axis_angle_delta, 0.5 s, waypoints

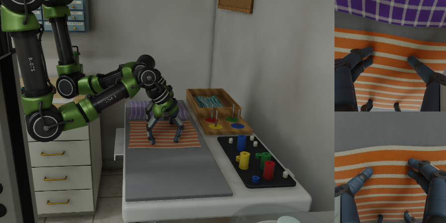R 478 -113 28, -1 0 -100, -100 0 1, 65, tips 0 -42 145, 12 41 146, -12 41 146. L 484 59 28, -1 0 -100, 100 0 -1, 66, tips 0 42 145, 12 -40 146, -12 -41 146. Base. Camera 353 -1169 513, 12 93 -34, 99 -12 2

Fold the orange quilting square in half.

right position: -0.6 0.0 -0.3; rotation: -0.15 0.99 0.08 0.3; gripper: 0.0; thumb: 0.0 4.1 -1.2; index: 0.0 -3.3 -0.7; middle: 0.0 -3.3 -0.7
left position: -0.5 0.0 -0.3; rotation: 0.31 0.94 0.12 0.2; gripper: 0.0; thumb: 0.0 -4.1 -1.2; index: 0.0 3.4 -0.8; middle: 0.0 3.4 -0.7
base: 0.0 0.0 0.0
